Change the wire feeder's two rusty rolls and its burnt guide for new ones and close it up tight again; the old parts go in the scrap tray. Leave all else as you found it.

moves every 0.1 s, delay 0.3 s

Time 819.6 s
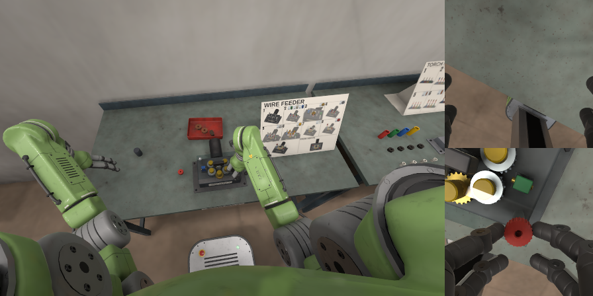C558 R514676329499600501585500553024t519480646i518520647m482518647r482482647e542618256 L377653312500600500579500561126t518574647i518426647m482426647r482574647e427612258 E492558

Rm500495500r500505500
Rm500495500r500505500
Rm500494500r500505500
Rm500494500r500505500
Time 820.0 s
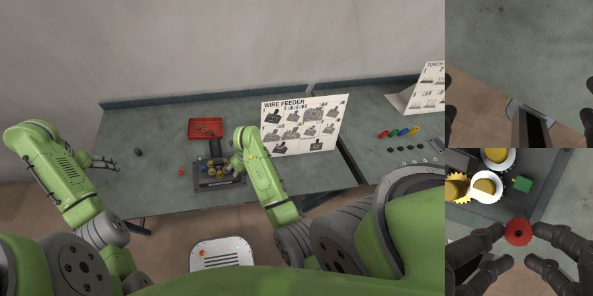C558 R514676329499600501585500553025t519479647i518521647m482512647r482487647e542618256 L377653312500600500579500561126t518574647i518426647m482426647r482574647e427612258 E492558

Rt500507497i500490497m500490495r500509495
Rt500522490i500470486m500473482r500527482
Rt500533482i500456472m500460466r500541466
R501499499t500534480i500453467m500458462r500543463
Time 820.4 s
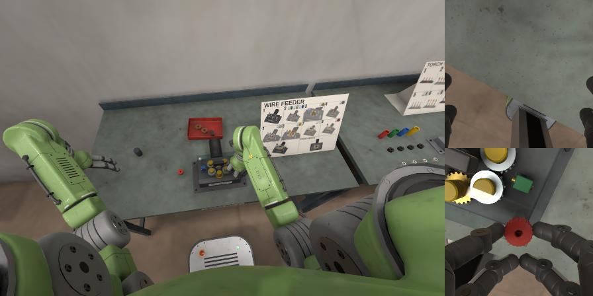C558 R514676329499600501585500553025t519479647i518521646m482507647r482492647e542618256 L377653312500600500579500561126t518574647i518426647m482426647r482574647e427612258 E492558

Rt500534480m500458463
Ri500454468m500458464
hold
hold
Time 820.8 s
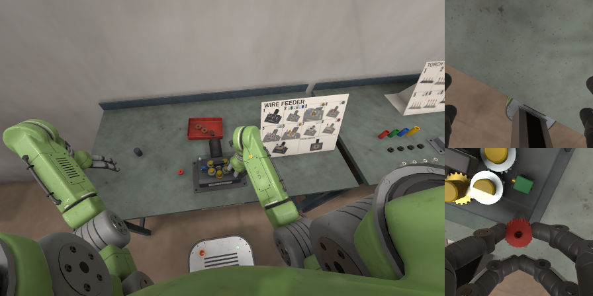C558 R515676329499600501585500553019t519483645i518518645m482504645r482495645e542618256 L377653312500600500579500561126t518574647i518426647m482426647r482574647e427612257 E492558

hold
R501499498500504500500
R500499497500508500500
R500499497500510500500
R501499498500510500500
R501499497500509500500
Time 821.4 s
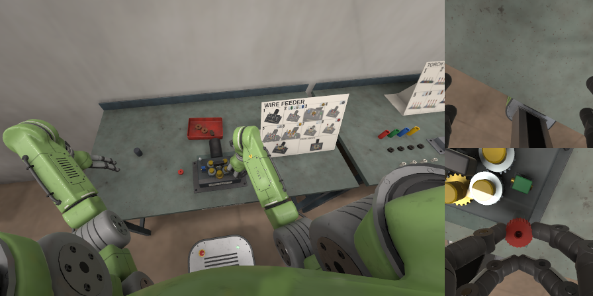C558 R514676329499600501587500550019t519483645i518518645m482504645r482495645e542618256 L377653312500600500579500561126t518574647i518426647m482426647r482574647e427612257 E492558

R501499497500509500500
R500499497500510500500
R500499497500510500500
R500499497500510500500
